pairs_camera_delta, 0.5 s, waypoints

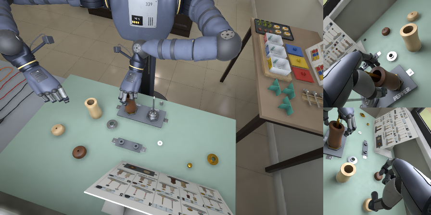R -392 -40 610, -8 55 83, 77 57 -29, 29, tips 16 16 107, 16 78 107, 6 43 74, -10 40 66, -21 39 59. L -152 -51 720, -9 55 83, 38 -75 54, 58, tips 15 -10 124, 24 -83 125, 7 -83 125, -10 -40 66, -22 -39 59. Base. Camera 711, 9 -55 -83

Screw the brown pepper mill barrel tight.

R: position x=+0 y=+1 z=+1 grip=+1 thumb thumb_x=+0 thumb_y=-1 thumb_z=+0 index index_x=+0 index_y=+1 index_z=+0 middle middle_x=+0 middle_y=+0 middle_z=+0 ring ring_x=+0 ring_y=+0 ring_z=+0 little little_x=+0 little_y=+0 little_z=+0 | L: position x=-1 y=+0 z=+1 rotation rx=+4.2 ry=-26.9 rz=-41.1 grip=+1 thumb thumb_x=+0 thumb_y=+0 thumb_z=+0 index index_x=+0 index_y=-1 index_z=+0 middle middle_x=+0 middle_y=+0 middle_z=+0 ring ring_x=+0 ring_y=+1 ring_z=+0 little little_x=+0 little_y=+0 little_z=+0 | base forward=+1 left=+0 turn_left=+0.0
